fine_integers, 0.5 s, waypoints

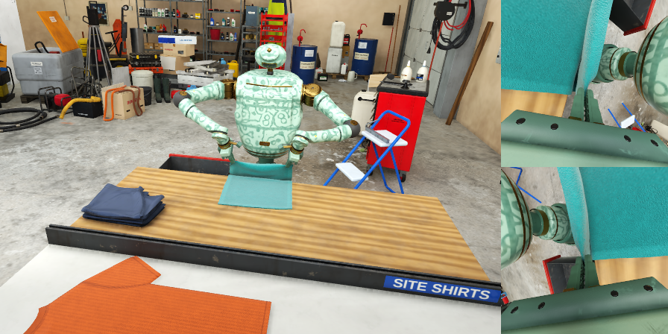R 325 -150 929, -44 23 -87, 90 5 -44, 4. L 312 148 930, -41 -29 -87, -90 -5 44, 4. Base. Camera 2120 210 1697, -91 -13 -40, -16 99 3
32542,-15018,92946,-18662,-18610,2115,401,31187,14826,93033,19694,-17413,-1602,399,0,0,0

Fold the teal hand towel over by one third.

37208,-14794,87627,-18126,-17815,3290,331,35851,15094,87710,19213,-16564,-2730,238,3,2,0
